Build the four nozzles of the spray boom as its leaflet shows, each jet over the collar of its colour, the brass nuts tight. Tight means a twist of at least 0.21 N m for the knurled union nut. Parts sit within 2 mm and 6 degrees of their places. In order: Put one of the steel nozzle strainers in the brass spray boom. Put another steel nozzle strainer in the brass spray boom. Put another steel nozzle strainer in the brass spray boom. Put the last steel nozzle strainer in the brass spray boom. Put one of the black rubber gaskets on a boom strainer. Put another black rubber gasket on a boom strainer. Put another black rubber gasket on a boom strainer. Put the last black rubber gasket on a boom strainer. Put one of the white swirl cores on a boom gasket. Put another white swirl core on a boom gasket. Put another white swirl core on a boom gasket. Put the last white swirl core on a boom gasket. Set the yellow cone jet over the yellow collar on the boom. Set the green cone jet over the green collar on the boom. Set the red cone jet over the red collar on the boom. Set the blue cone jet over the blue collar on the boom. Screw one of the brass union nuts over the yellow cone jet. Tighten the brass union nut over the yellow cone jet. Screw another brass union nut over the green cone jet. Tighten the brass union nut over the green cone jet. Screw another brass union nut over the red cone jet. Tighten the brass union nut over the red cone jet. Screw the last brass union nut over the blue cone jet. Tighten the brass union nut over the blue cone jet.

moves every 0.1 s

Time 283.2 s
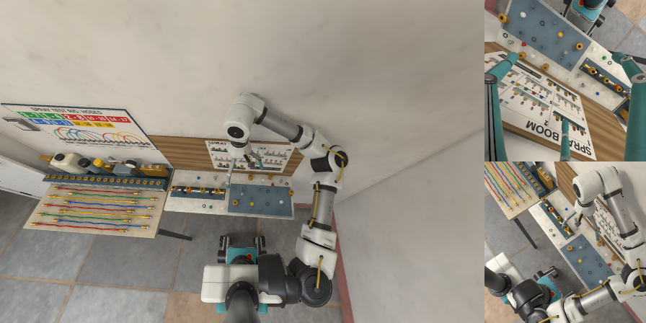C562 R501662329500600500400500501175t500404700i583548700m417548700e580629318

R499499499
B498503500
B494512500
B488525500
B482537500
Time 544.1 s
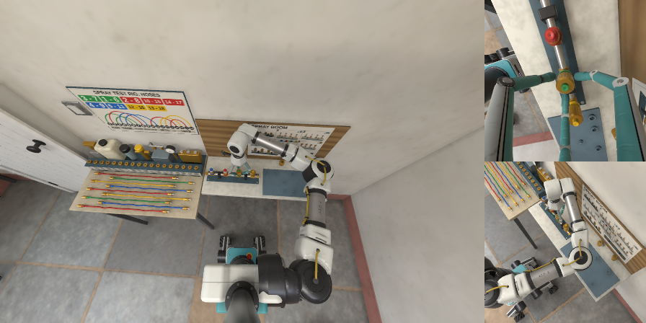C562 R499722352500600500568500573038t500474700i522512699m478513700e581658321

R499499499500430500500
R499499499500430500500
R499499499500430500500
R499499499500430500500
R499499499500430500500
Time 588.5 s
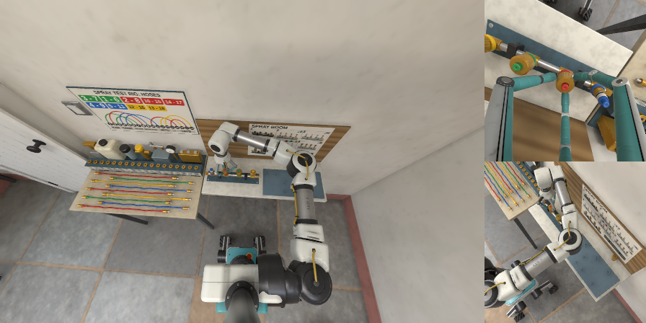C562 R478721353500600500401500516036t500475699i521512699m479512699e563650325

R499500499500490500500i501501500
R499501499500475500500
R499500499500457500500
R499500499500442500500
R500499499500434500500
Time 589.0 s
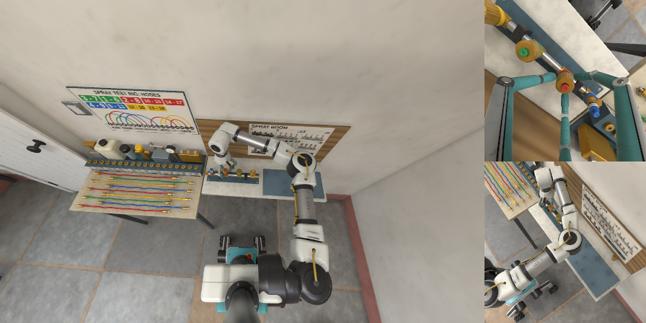C562 R478722353500600500403500475038t500475699i522512699m478512699e563651325

R500499499501431499500
R499499499501430500500
R499499499501430500500
R499499499500430500500
R499499499500430499500
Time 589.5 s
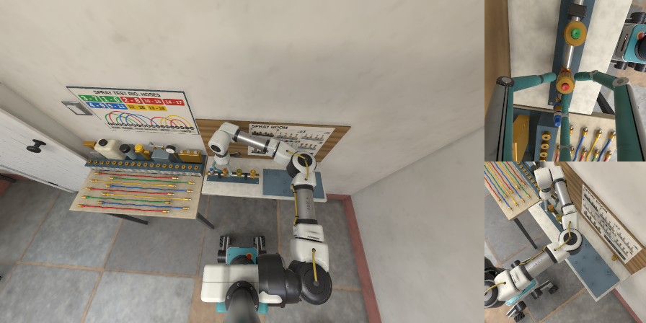C562 R478722353500600500469500405038t500475699i522512699m478512699e563651325

R499499499500429499500
R499499499500429500500
R499499499500430500500
R500499499500430500500
R499499499501430500500
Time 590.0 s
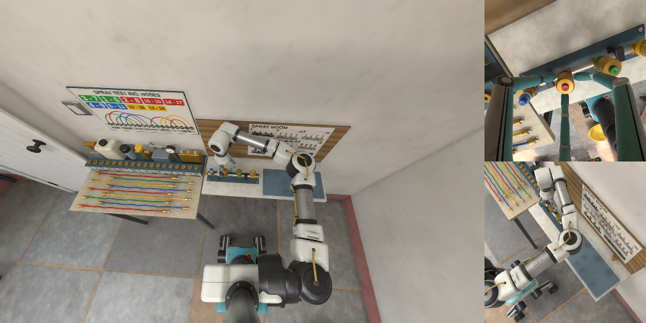C562 R478722353500600500557500418038t500475699i522512699m478512699e562652325

R499499499500430500500
R499499499500430500500
R499499499500430500500
R499499499500429501500
R499499499500429501500
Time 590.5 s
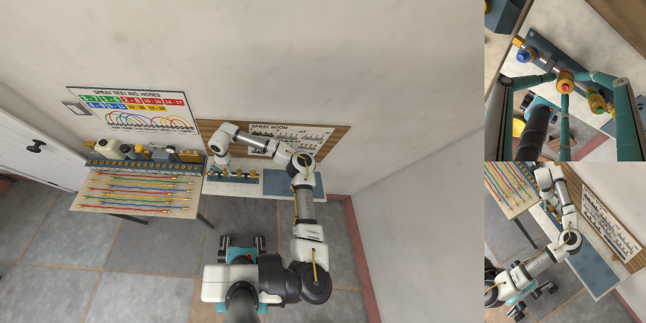C562 R478722353500600500599500514038t500475699i522512699m478512699e563652325

R499499499500430500500
R499499499500430500500
R499499499500430500500
R499499499500430500500
R499499499500430500500
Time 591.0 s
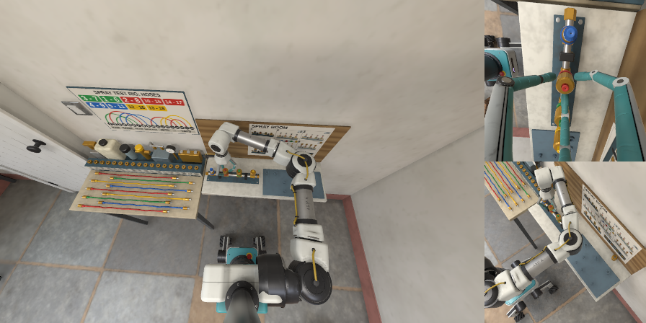C562 R478722353500600500540500592038t500475699i522512699m478512699e563652325

R499499499500430500500
R499499499500430500500
R499499499500430500500
R499499499501429500500
R499499499500441500500
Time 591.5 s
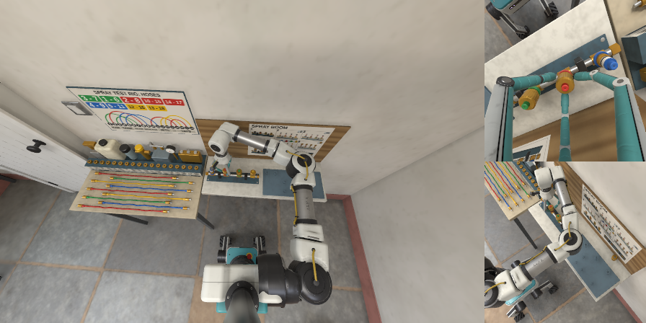C562 R478722353500600499452500588038t500475699i522512699m478512699e563652325

R499499499500463500500
hold
hold
Rt500504500i497498500m504498500
hold
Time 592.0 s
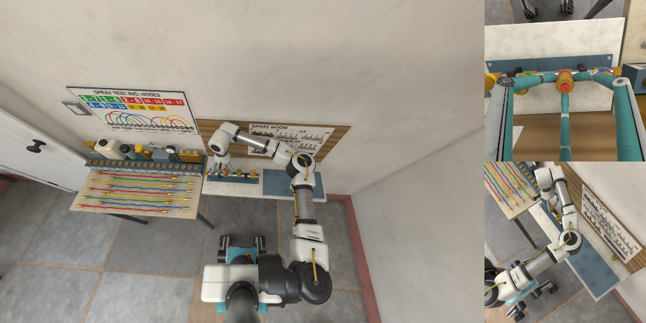C562 R478722353500600499420500560036t500476699i521512699m479512699e563652325

Rt500504500i497498500m504498500
Rt500504500i497498500m504498500
Rt500499500i497498500m504498500
Rt500501500i499500500m502499500
Rt500508498i492496498m509495497
Rt500514495i484491494m517491493
Rt500517494i479488492m521488491
hold
hold
Rt500515495
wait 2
R499498499500523500500
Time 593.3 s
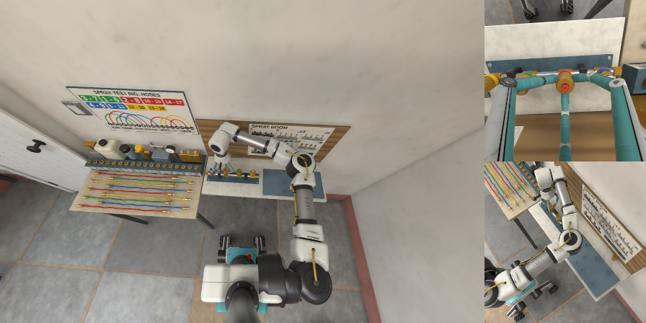C562 R478722353500600499420500560026t500480698i517510699m483509699e562652325

R499498499500546500500
R499498499500564500500
R499498499500569500500
R499498499500571500500
R499498499500572500500
